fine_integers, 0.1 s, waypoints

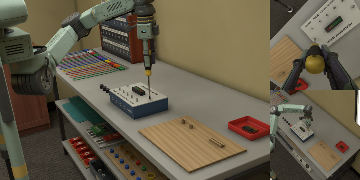R 655 -77 224, 0 0 -100, 70 72 0, 30. Base. Camera -8 -1182 576, 44 83 -34, 86 -50 -8
65512,-7675,22408,-11804,-29094,26,3030,0,0,0

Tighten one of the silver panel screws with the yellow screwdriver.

65556,-7624,22709,-10030,-29752,36,1927,-31,21,1
